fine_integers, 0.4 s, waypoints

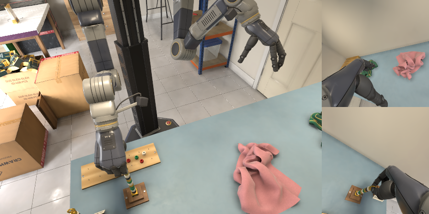R 562 -344 993, 0 0 -100, 93 -37 0, 0, tips 15 42 124, 17 51 124, 6 44 64, -10 41 57, -21 40 52. L 536 200 1121, 8 -4 -100, -94 -34 -6, 96, tips 15 12 123, 21 -106 124, 4 -106 125, -13 -107 122, -28 -104 102. Base. Camera 863 -360 1485, -64 33 -69, 52 85 -8
56206,-34355,99274,-25931,-17654,-5,0,1481,4184,12351,1734,5124,12433,633,4380,6417,-956,4081,5749,-2135,4021,5191,53615,20020,112132,-25535,17984,-1409,9600,1502,1196,12309,2112,-10564,12424,399,-10617,12530,-1257,-10691,12154,-2816,-10436,10223,0,0,0

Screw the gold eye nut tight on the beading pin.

56283,-34300,99208,-30945,-5412,8,0,1779,5180,12052,1816,4473,12218,631,4474,6327,-1036,4248,5571,-2121,4075,5126,53684,19975,112105,-25533,17985,-1430,9600,1501,1195,12310,2112,-10563,12425,399,-10616,12531,-1257,-10691,12154,-2816,-10435,10223,-5,9,1
